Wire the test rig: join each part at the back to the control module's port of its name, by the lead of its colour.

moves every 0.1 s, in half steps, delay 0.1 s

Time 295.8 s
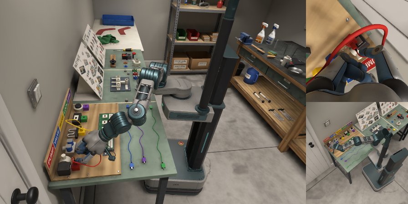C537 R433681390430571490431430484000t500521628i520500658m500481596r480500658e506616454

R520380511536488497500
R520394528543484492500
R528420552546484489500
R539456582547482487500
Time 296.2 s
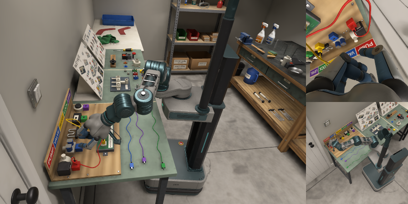C537 R438658393433574500431438461000t500521628i520500658m500481596r480500658e512604449

R548486605547482485500
R551504624546482481500
R556512630543484476500
R557516632540484471500
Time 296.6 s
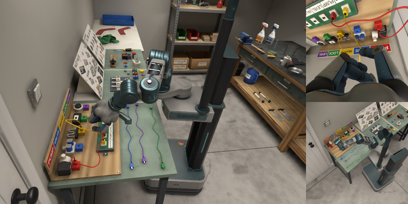C537 R448653413440578516433462436000t500521628i520500658m500481596r480500658e515593457

R558516630539482469500
R557516632537482466500
R559516633536484464500
R557516632535484461500
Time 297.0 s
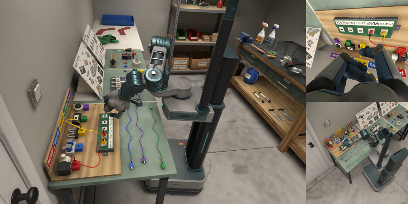C537 R460656441453583531439495421000t500521628i520500658m500481596r480500658e516583474

R556518630533484461500
R555528625529484460500
R554540619527484457500
R548560611526484455500
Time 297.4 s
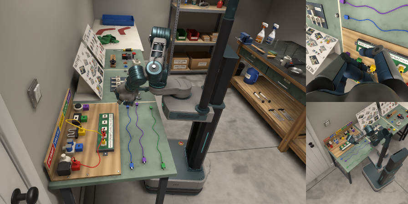C537 R472661468470584545453528416000t500521628i520500658m500481596r480500658e516578490

R544578602524484454500
R540592595522486454500
R538596586520486455500
R532590570514490462500
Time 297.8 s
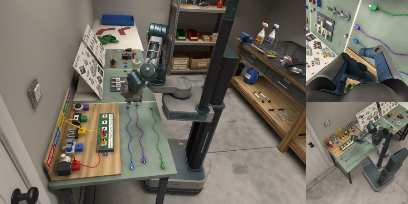C537 R482676490490581558475554420000t500521628i520500658m500481596r480500658e513578498

R524574553508492469500
R514550533505496481500
R508528517501498490500
R503512505
